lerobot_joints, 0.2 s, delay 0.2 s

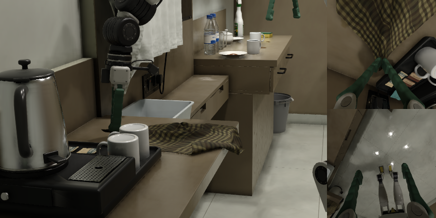R joints 160 -2 -109 94 -67 35 -172, 512 24 1010, 0 0 -100, 0 -100 0, 124. L joints 46 114 -90 75 -16 30 152, 97 934 799, -3 13 -99, -95 30 7, 1. Torso joints 336. Camera -1189 1466 1182, 86 -45 -24, -47 -88 -3
{"right_j1.pos": 160.4, "right_j2.pos": -2.4, "right_j3.pos": -109.1, "right_j4.pos": 94.0, "right_j5.pos": -66.5, "right_j6.pos": 34.5, "right_j7.pos": -172.5, "right_grip.pos": 100, "left_j1.pos": 46.4, "left_j2.pos": 113.5, "left_j3.pos": -89.9, "left_j4.pos": 75.0, "left_j5.pos": -15.9, "left_j6.pos": 29.8, "left_j7.pos": 152.3, "left_grip.pos": 1, "t1.pos": 336.3}

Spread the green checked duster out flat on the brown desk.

{"right_j1.pos": 160.4, "right_j2.pos": -2.4, "right_j3.pos": -109.1, "right_j4.pos": 94.0, "right_j5.pos": -66.5, "right_j6.pos": 34.6, "right_j7.pos": -172.5, "right_grip.pos": 100, "left_j1.pos": 46.4, "left_j2.pos": 113.6, "left_j3.pos": -89.8, "left_j4.pos": 75.2, "left_j5.pos": -15.9, "left_j6.pos": 29.4, "left_j7.pos": 152.3, "left_grip.pos": 3, "t1.pos": 336.3}
